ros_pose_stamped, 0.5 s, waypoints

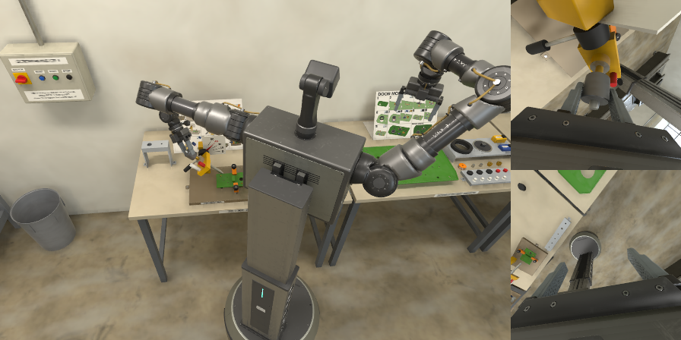R 409 -285 651, 0 0 -100, 0 -100 0, 110. L 155 588 248, -19 -59 -78, -6 -79 61, 45. Base. Camera -748 -230 1341, 63 32 -71, 47 -88 3
right_pose: {position: {x: 0.4093, y: -0.2848, z: 0.6514}, orientation: {x: -1.000, y: 0.000, z: 0.000, w: 0.001}}
right_gripper: {position: 0.1100}
left_pose: {position: {x: 0.1555, y: 0.5883, z: 0.2484}, orientation: {x: 0.942, y: -0.061, z: -0.078, w: 0.319}}
left_gripper: {position: 0.0451}
base: {forward: 0.0000, left: 0.0000, turn_left: 0.000}

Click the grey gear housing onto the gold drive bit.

right_pose: {position: {x: 0.4096, y: -0.2851, z: 0.6514}, orientation: {x: -1.000, y: 0.000, z: 0.000, w: 0.001}}
left_pose: {position: {x: 0.1593, y: 0.5813, z: 0.2404}, orientation: {x: 0.942, y: -0.063, z: -0.080, w: 0.319}}
left_gripper: {position: 0.0364}
base: {forward: 0.0001, left: 0.0000, turn_left: -0.001}
